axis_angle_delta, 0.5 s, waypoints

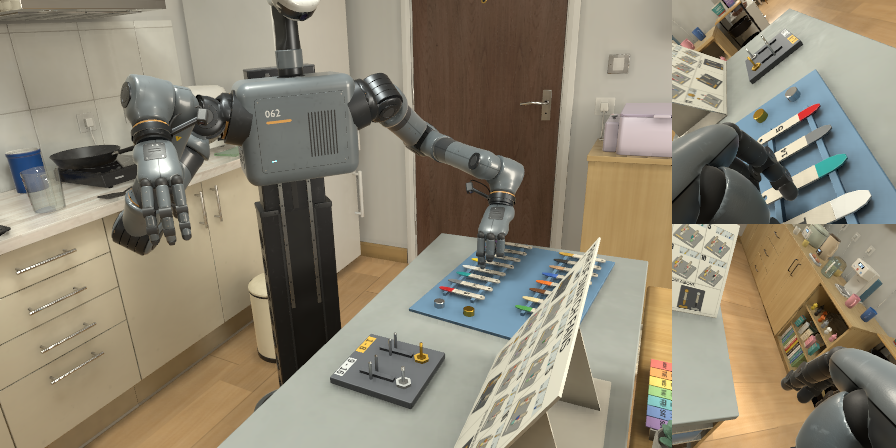R 480 -301 324, 0 1 -100, 100 0 0, 96, tips 17 -13 122, 29 106 123, 6 107 125, -18 107 121. L 309 394 48, 1 0 -100, -73 68 0, 13, tips 17 -26 124, 25 -67 125, 6 -44 75, -13 -40 66. Base. Camera 1334 -260 596, -91 24 -34, 28 96 -7

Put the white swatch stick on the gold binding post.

right position: 0.0 0.0 0.0; thumb: 0.0 0.0 0.0
left position: 0.1 0.0 -2.5; rotation: 0.05 0.02 -1.00 0.5; gripper: 1.4; thumb: 0.0 0.0 0.0; index: 0.0 -0.1 0.0; middle: 0.0 0.0 0.0; ring: 0.0 0.0 0.0
base: 0.0 0.0 0.0
